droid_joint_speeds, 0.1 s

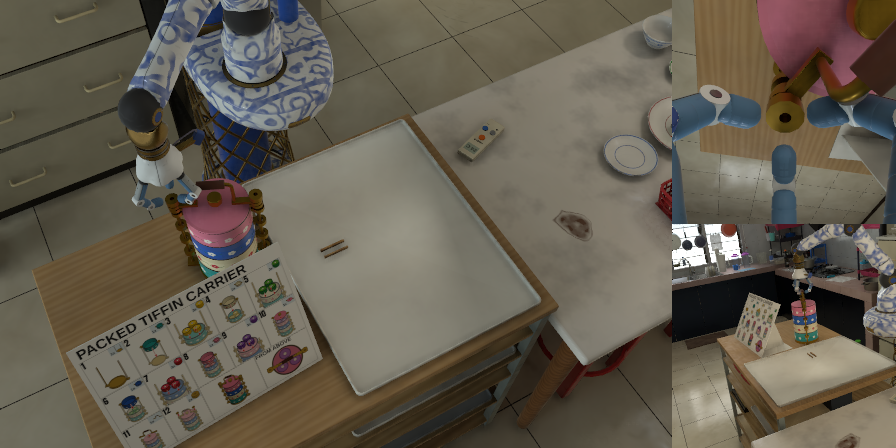R joints 24 28 -26 88 13 67 -35, 421 -332 257, 1 0 -100, 95 -30 1, 34, tips 0 -25 132, 22 12 132, -22 12 132. Torso joints 581. Base. Camera 1308 -420 1419, -49 25 -84, 46 89 -1

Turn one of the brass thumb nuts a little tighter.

[0.04, 0.05, 0.02, 0.09, 0.03, -0.14, -0.05, 0.76, 0.000, 0.000, 0.000, 0.000, 0.000, 0.000, 0.000, 0.000, 0.000, 0.000, 0.000, 0.000, 0.00]
